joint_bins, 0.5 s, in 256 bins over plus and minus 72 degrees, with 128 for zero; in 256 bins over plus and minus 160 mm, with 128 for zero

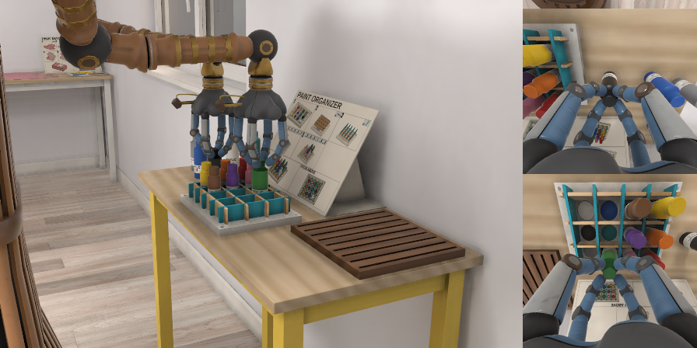R joints 95 -48 -93 89 -48 -92 -51, 566 105 961, -1 0 -100, 66 75 -1, 29, tips 0 -25 179, 23 0 179, 0 24 179, -25 -1 178. L joints 79 54 -113 111 48 -85 0, 515 340 935, 0 0 -100, -76 65 1, 23, tips 0 21 179, 21 0 180, 0 -22 179, -21 0 180. Torso joints 582. Base. Camera 20 -1302 1351, 35 90 -27, 93 -36 0

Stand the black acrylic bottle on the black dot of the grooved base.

125 131 131 149 129 116 113 48 128 128 128 127 128 128 128 128 128 129 129 129 127 133 138 140 136 116 133 7 128 121 122 111 128 119 128 144 120 145 127 119 128 128 128 128
